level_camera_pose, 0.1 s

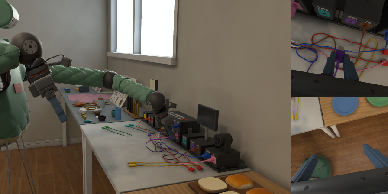R -249 197 836, 39 91 15, 36 0 -93, 110. L 138 440 1401, 39 91 17, 39 0 -92, 19. Base. Camera 549, 0 17 99, 100 -2 0
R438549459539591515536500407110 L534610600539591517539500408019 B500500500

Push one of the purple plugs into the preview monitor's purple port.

L545617601540590515535500406000
